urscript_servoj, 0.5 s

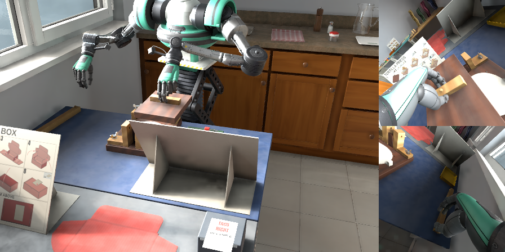R joints -18 49 18 128 50 -69 7, 399 -330 907, 0 0 -100, 98 20 0, 28, tips 15 25 125, 24 68 125, 6 68 125, -10 41 66, -21 39 60. L joints 52 52 -59 130 30 -96 77, 442 160 958, 2 1 -100, -97 -25 -3, 20, tips 14 -30 124, 24 -64 126, 6 -65 125, -10 -42 56, -22 -42 51. Torso joints 292. Base. Camera 1572 940 1542, -76 -45 -46, -51 86 0
servoj([-0.3151, 0.8598, 0.3159, 2.2423, 0.8705, -1.1967, 0.1309]) # right
rq_move(180) # right
set_thumb([0.015, 0.025, 0.125]) # right
set_index([0.024, 0.068, 0.125]) # right
set_middle([0.006, 0.068, 0.125]) # right
set_ring([-0.010, 0.041, 0.066]) # right
set_little([-0.021, 0.039, 0.060]) # right
servoj([0.9082, 0.9117, -1.0236, 2.2753, 0.5217, -1.6714, 1.3466]) # left
rq_move(202) # left
set_thumb([0.014, -0.030, 0.124]) # left
set_index([0.024, -0.064, 0.126]) # left
set_middle([0.006, -0.065, 0.125]) # left
set_ring([-0.010, -0.042, 0.056]) # left
set_little([-0.022, -0.042, 0.051]) # left
set_torso([0.292])
set_base([0.000, 0.000, 0.0000])

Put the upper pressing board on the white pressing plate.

servoj([-0.3178, 0.8585, 0.3170, 2.2454, 0.8690, -1.1965, 0.1317]) # right
set_index([0.023, 0.068, 0.125]) # right
servoj([0.9338, 0.5766, -1.2083, 2.1250, 0.3225, -1.7917, 1.4636]) # left
rq_move(241) # left
set_thumb([0.020, -0.065, 0.109]) # left
set_index([0.020, -0.044, 0.118]) # left
set_middle([0.006, -0.048, 0.117]) # left
set_ring([-0.011, -0.042, 0.056]) # left
set_little([-0.021, -0.042, 0.051]) # left
